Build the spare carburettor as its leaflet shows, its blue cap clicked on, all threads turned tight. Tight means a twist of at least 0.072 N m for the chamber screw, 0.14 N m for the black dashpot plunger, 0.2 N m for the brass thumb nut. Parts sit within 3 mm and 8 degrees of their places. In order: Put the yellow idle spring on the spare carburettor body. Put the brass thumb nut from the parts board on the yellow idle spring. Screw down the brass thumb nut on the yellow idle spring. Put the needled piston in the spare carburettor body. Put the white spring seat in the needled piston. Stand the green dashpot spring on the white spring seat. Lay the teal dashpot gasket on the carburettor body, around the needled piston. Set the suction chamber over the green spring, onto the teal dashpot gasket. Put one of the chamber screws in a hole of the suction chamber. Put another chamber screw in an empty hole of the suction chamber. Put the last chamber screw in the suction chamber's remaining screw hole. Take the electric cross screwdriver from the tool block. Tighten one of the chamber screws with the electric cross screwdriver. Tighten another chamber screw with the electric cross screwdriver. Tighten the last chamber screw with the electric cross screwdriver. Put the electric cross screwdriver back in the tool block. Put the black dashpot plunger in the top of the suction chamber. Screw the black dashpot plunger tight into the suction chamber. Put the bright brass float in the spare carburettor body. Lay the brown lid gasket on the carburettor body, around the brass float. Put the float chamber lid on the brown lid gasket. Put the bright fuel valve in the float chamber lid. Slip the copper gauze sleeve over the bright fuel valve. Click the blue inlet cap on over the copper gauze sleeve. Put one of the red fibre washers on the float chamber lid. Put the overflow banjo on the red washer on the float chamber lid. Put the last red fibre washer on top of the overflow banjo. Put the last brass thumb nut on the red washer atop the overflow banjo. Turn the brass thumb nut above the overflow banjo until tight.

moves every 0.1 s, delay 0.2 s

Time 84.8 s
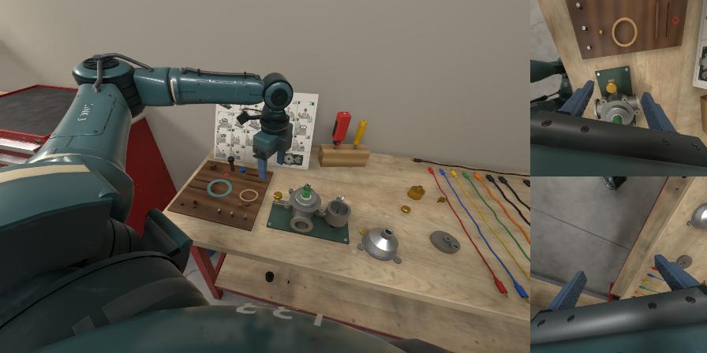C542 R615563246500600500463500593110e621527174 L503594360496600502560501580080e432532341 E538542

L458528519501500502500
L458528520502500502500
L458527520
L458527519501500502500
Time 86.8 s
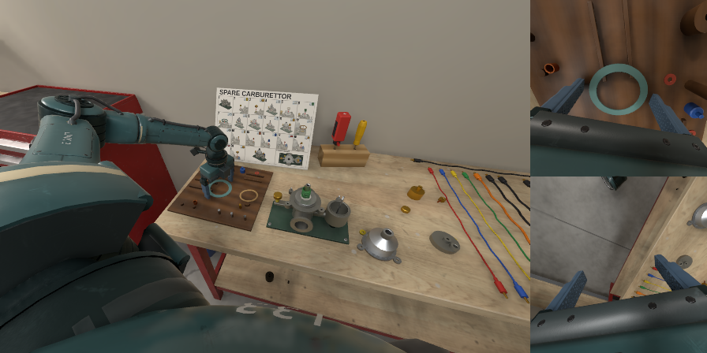C542 R615563246500600500463500593110e621527174 L458633381489599505561503580105e415544333 E538542

hold
L500500500500500500497
hold
L500500500500500500497
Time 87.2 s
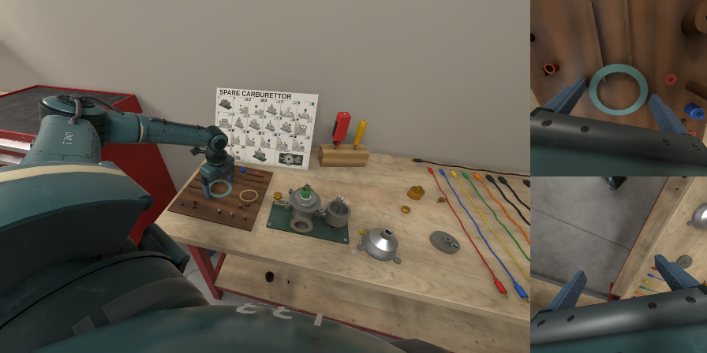C542 R615563246500600500463500593110e621527174 L458633381489599504560504580099e415544333 E538542

hold
L500500500500500500497
hold
L500500500500500500497
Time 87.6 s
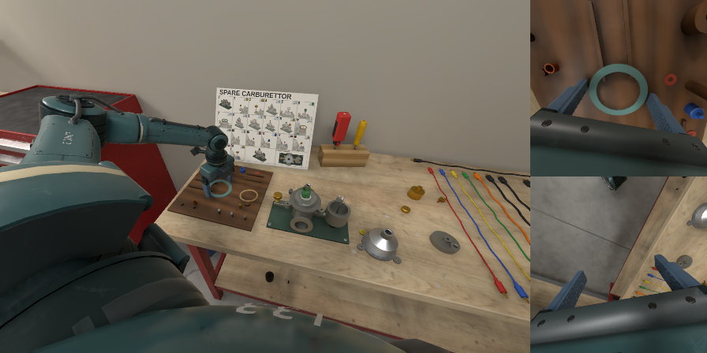C542 R615563246500600500463500593110e621527174 L458633381489599504560504580093e415544333 E538542

hold
L500500500500500500497
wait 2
L501490499
L504480498
